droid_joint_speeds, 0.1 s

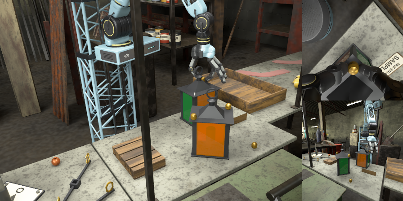R joints 0 28 10 123 -9 31 -7, 589 77 976, -1 0 -100, 92 40 -1, 18, tips 0 -20 175, 30 107 169, 0 21 177, -30 108 170. Torso joints 567. Base. Camera 1317 -1059 1486, -63 65 -42, 74 67 -6

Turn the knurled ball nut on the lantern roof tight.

[-0.46, -0.02, -0.52, 0.01, 0.38, -0.06, 1.50, 0.98, 0.000, -0.047, 0.023, 0.000, 0.039, -0.017, 0.000, 0.080, 0.040, 0.000, 0.046, -0.027, 0.000, 0.000, 0.000, 0.00]
